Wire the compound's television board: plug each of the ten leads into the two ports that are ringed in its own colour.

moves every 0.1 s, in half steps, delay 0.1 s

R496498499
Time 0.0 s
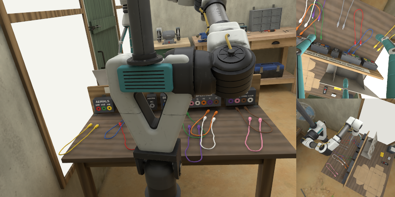C522 R477553517500600500404500528175t500404700i583548700m417548700e552496467

R496496499t500506500i495497500m505497500
R496492499t500512500i490494500m510494500
R497492497t500512500i490494500m510494500
Rt500511500i491495500m509495500
Rt500511500i490495500m510495500
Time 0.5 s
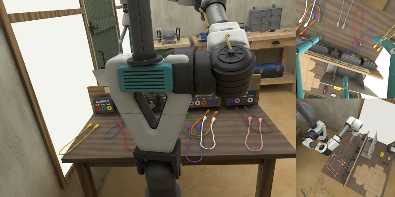C522 R476552517500600500404500528154t500417700i572542700m428542700e552496466

Rt500511500i491495500m509495500
Rt500511500i491495500m509495500
Rt500511500i491494500m509494500
Rt500511500i491494500m509494500
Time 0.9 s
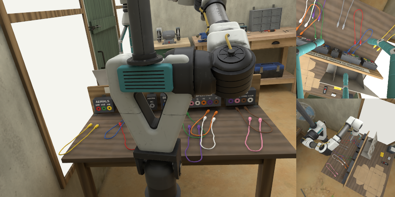C522 R477552516500600500404500528130t500429700i562536700m438536700e552496466

Rt500511500i490494500m510494500
Rt500511500i490495500m510495500
R494496498t500511500i490495500m510495500
Rt500512500i490494500m510494500
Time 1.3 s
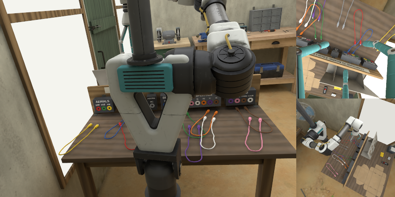C522 R477552516500600500404500528101t500444700i550529700m450529700e552496466

Rt500512500i490494500m510494500
Rt500512500i490494500m510494500
Rt500512500i490494500m510494500
Rt500512500i489494500m511494500
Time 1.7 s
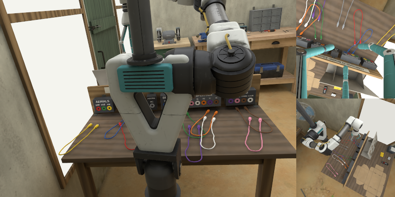C522 R476552516500600500404500528071t500460700i537522700m463522700e552496466

Rt500513500i489494500m511494500
Rt500506500i489494500m511494500
R497496497t500506500i495497500m505497500e500508504
R497484497i495497500m505497500e501520515
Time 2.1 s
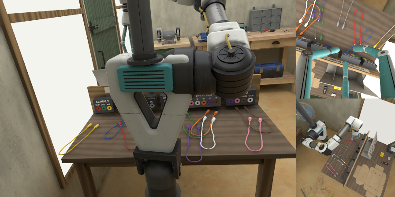C522 R476552516500600500404500528041t500475700i524514700m476514700e552496466

R497468497t500510498i490494497m510494497e500526523
R497450497t500501500i498499500m502499500e495518524
R497436497t500498500e490510522
R497432497e487498517
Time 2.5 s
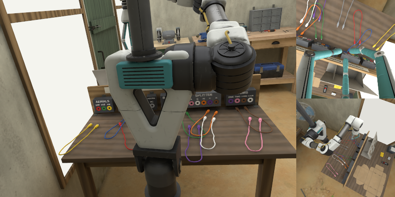C522 R476547516500600500404500528025t500481699i517510699m483510699e551498470

R496434499e486488514
R498438499e488480510
R498446499e490478509
R498446499e490478509
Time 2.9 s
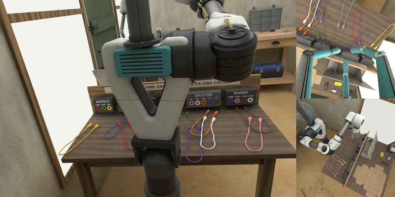C522 R476538516499600500404500528031t500477699i519511700m481511700e550497471

R496444499e488476508
R496442499e486478510
R496448499e488480510
R496462499e493484508
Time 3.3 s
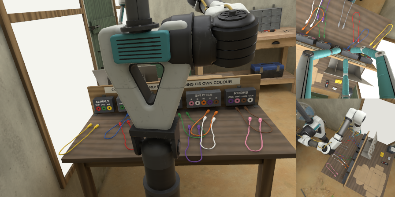C522 R476528516500600500404500528031t500477699i519511700m481511700e548492473

hold
hold
hold
hold
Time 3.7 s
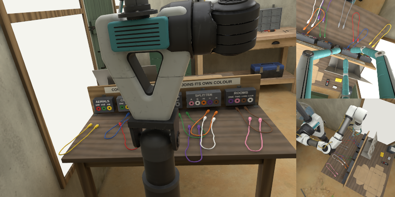C522 R476525516500600500404500528032t500477699i519511700m481511700e548491473

R501516498502500501500e515500499
R504542500504498501500e533498497
R510580502508498501500e558498494
R515610501510496502500e570496490
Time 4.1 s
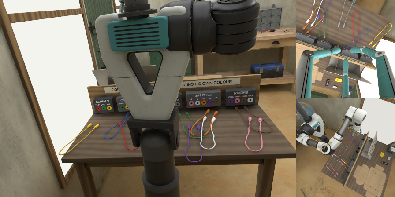C522 R476529517499600501404499527032t500477699i519511700m481511700e550491473

R520634503512496502500e573516493
R522646504511494504500
R522654504511494504500
R522656504511494504500
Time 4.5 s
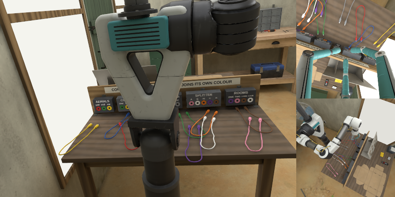C522 R480549518498600507403497525032t500477699i519511700m481511700e560492472

R520656503513494505500
R520654503513494505500
R520654503513494505500
R520656503514494503500
